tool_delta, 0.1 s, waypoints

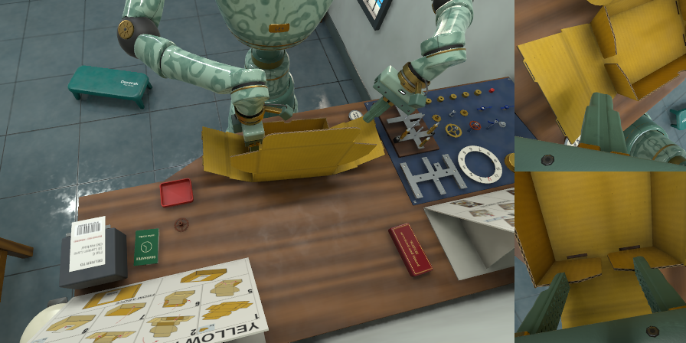R 2 673 414, 4 100 -2, 18 -2 -98, 69. L 304 611 458, -43 89 -13, -81 -32 49, 0. Base. Camera 757, 2 90 44, 100 -2 0

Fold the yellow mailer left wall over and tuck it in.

R499501509502500500501 L494440495497514461500 B500500500
